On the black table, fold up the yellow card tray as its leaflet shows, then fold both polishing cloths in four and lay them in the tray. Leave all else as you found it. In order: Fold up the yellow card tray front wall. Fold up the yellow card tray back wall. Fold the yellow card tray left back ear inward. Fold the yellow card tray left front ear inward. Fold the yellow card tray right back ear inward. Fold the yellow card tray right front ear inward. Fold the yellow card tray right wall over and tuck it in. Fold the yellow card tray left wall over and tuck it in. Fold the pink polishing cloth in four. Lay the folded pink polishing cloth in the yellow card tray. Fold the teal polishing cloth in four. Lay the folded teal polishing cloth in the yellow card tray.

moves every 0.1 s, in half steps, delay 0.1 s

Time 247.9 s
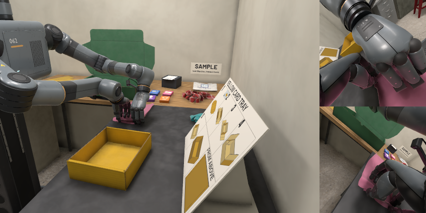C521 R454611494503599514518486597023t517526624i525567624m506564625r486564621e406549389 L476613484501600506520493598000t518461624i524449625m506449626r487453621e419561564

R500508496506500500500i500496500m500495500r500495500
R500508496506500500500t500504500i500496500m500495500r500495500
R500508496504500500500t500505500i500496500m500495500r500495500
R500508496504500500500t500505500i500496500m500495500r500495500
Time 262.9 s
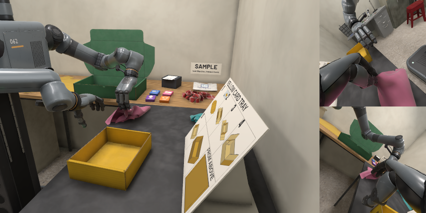C521 R432590449511591540524458588073t517502623i528591625m506592624r483591621e359530353 L463595480500600500529500596000t517461624i524448625m506451625r487453621e417559570

L531528475500496500500
L530526477500496500500
L529524481498496499500
L526524482501494498500
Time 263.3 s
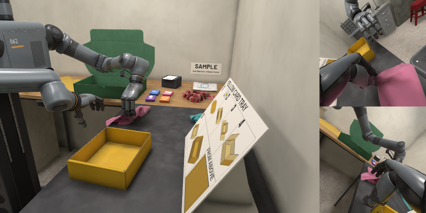C521 R432590449511591540524458588073t517502623i528591625m506592624r483591621e359530353 L469601475499600500526500597000t517461624i524448625m506451625r487453621e420560564

L526522482501494498500
L525520484
L522520487498496499500
L519518488
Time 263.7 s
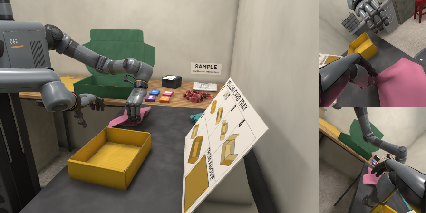C521 R432590449511591540524458588073t517502623i528591625m506592624r483591621e359530353 L474606472500600500523500597000t517461624i524448625m506451625r487453621e422561558

L511510493
hold
hold
hold
